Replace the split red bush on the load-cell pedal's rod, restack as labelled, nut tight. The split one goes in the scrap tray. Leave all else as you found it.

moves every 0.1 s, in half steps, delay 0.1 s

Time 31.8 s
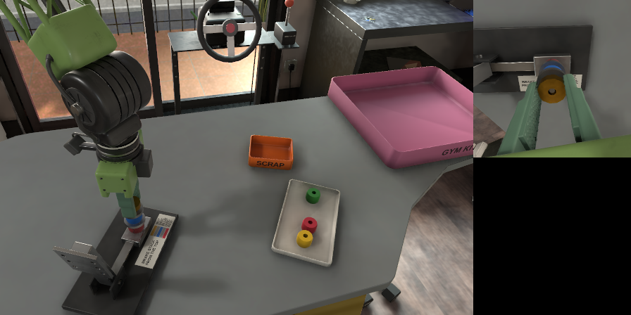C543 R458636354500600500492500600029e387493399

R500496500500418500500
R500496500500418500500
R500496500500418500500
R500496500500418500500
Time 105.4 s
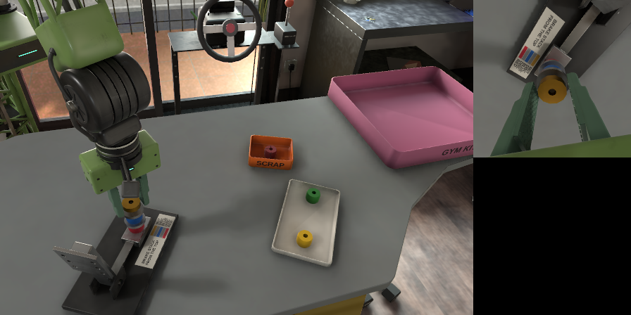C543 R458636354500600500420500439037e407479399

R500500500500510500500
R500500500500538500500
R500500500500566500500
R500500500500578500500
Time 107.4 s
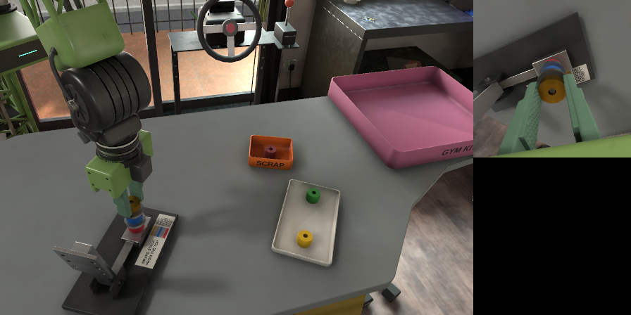C543 R458636354500600500543500590029e407479399

R501500498500582500500
R501500498500582500500
R501500498501582498500
R501500498501582498500
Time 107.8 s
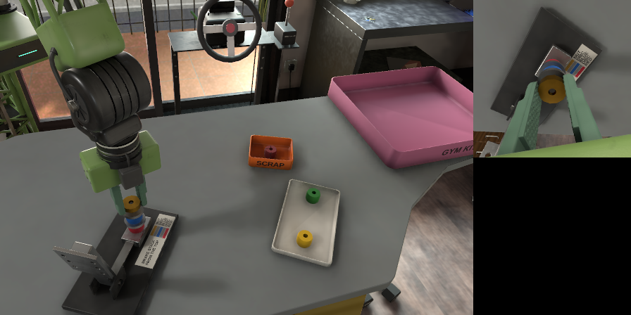C543 R458636354500600500587500549029e407479399

R501500498500582500500
R501500498500582500500
R501500498501582498500
R501500498500582500500
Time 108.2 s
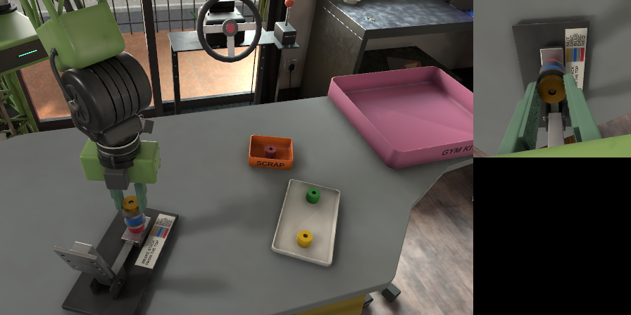C543 R458636354500600500599500490029e407479399

R501500498500582500500
R501500498498582499500
R499500497498584499500
R499500497500584500500
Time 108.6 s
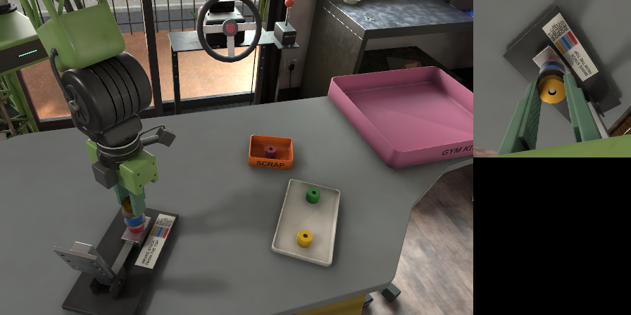C543 R458636354500600500575500434029e407479399

R499500497500582500500
R501500498498582499500
R500500500498582499500
R498500499500582500500
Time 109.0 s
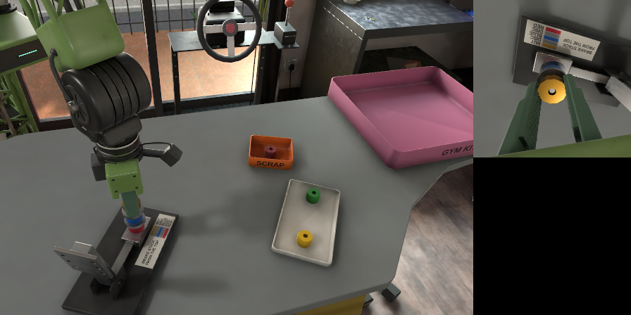C543 R458636354500600500522500402029e407479399

R498500499500582500500
R498500499498582499500
R498500499500576500500
R498500499500546500500
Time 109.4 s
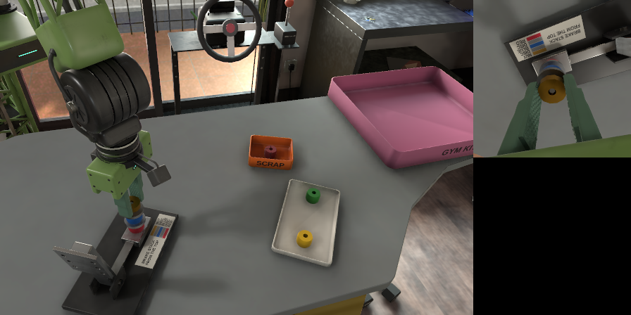C543 R458636354500600501462501408029e407479399

R498500499497516501500
hold
hold
R498500499500498500510
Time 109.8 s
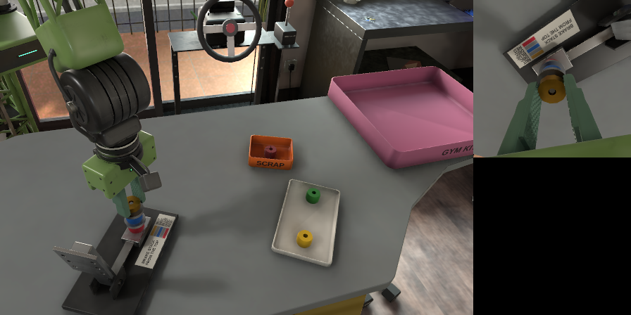C543 R458636354500600500449500414029e407479399

R498500499500490500508
R500500500497462501500
R502500501497434501500
R500500500500420500500
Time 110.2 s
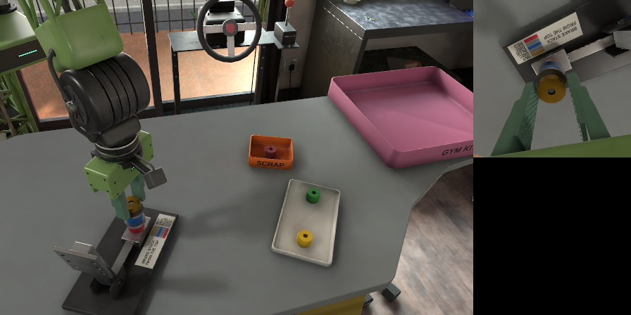C543 R458636354500600500467500406037e407479399

R498500499500418500500
R500500500500418500500
R502500501500418500500
R500500500500418500500
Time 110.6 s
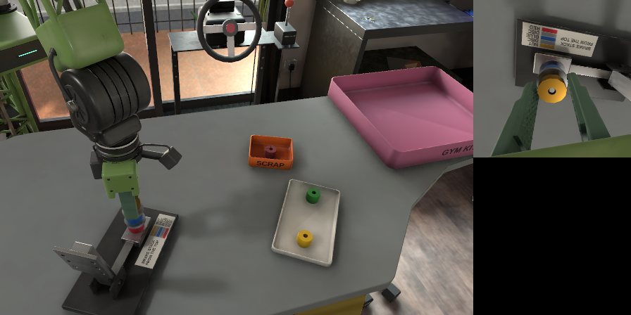C543 R458636354500600500528500404037e407479399

R500500500500418500500
R500500500500418500500
R500500500500418500500
R500500500500418500500
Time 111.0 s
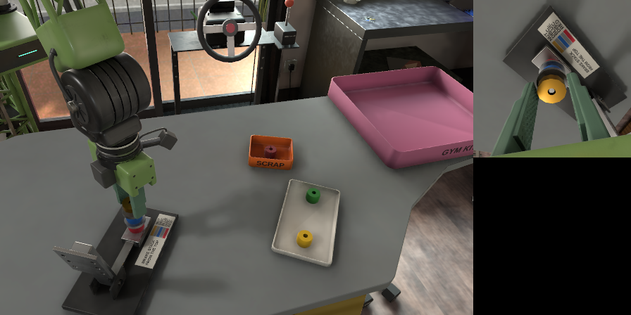C543 R458636354500600500578500438037e407479399

R500500500500418500500
R500500500500418500500
R500500500500418500500
R500500500500418500500
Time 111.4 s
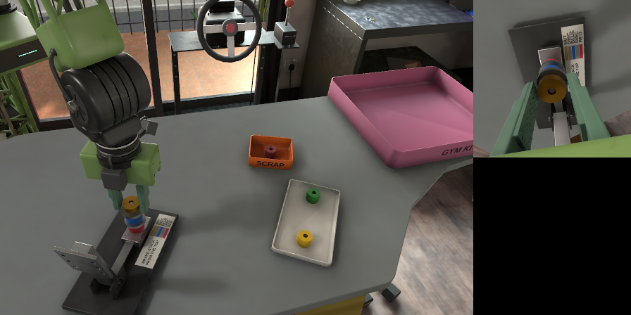C543 R458636354500600500600500495037e407479399

R500500500500418500500
R500500500500418500500
R500500500500418500500
R500500500500418500500
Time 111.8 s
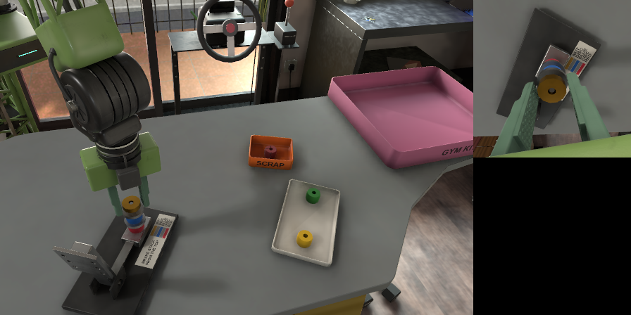C543 R458636354500600500584500554037e407479399

R500500500500418500500
R500500500500418500500
R500500500500418500500
R498500499500418500500
